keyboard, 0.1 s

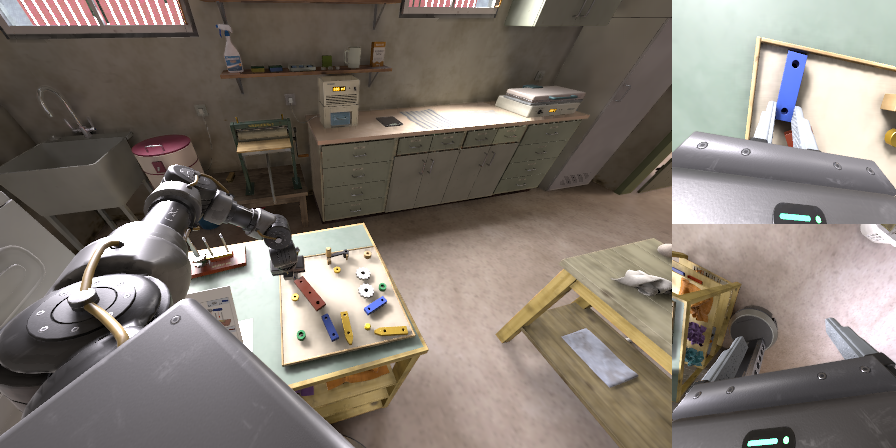R 612 344 -26, 0 100 0, 82 0 -57, 110. L -168 722 531, -5 94 33, 99 0 16, 22. Base. Head 35 41. Camera 1546, 0 66 75, 100 0 0

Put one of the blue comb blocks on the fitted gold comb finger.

L> r10 q1 x22
